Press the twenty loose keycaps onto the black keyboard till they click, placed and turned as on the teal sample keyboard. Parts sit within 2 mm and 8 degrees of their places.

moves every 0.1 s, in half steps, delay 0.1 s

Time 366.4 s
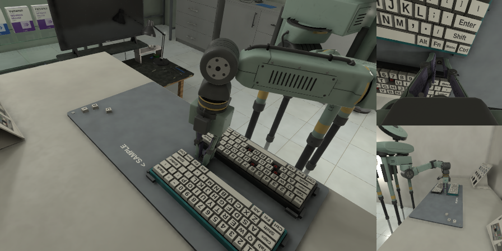C538 R518599350500600500418500557015e607542335

R503458499500504500500
R515456494500516500500
R528464490500534500500e528492507
R545478484500556500500e546506507
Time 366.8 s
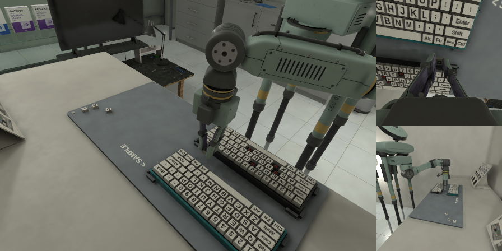C538 R522590348500600500430500571015e610539337

R561490481500572500500e557520509
R567498478500580500500
R570500477501584498500e568518517
R573502476501588498500e571504525
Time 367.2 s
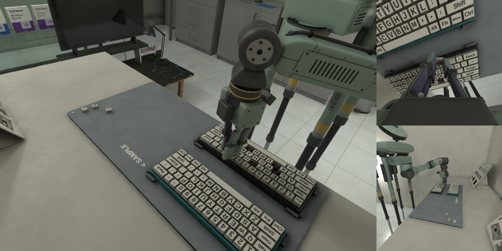C538 R537589343500600500483500599015e624544339

R572502478498588499500e571492532
R573502476498588499500e570498534
R570502477501584498500e560508531
R563504478501578498500e557498534
